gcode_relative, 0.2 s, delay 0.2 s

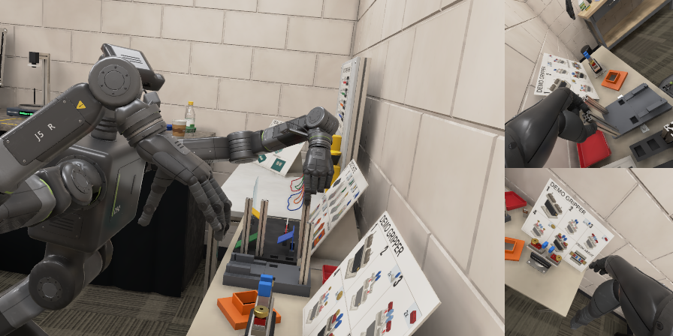R 362 -450 295, 0 0 -100, 100 0 0, 96, tips 15 -12 123, 21 106 124, 4 106 125, -13 107 122, -28 104 102. L 567 76 217, -1 0 -100, 2 100 0, 5, tips 15 -34 124, 16 -63 126, 6 -45 62, -10 -43 56, -22 -42 51. Base. Camera 511 -1090 524, -8 98 -20, 99 10 10

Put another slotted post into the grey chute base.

T1 G91 G1 X-0.3 Y0.3 Z0.2
T2 G91 G1 X1.6 Y-1.0 Z-7.9 A0.0 B0.0 C0.0 S0.0
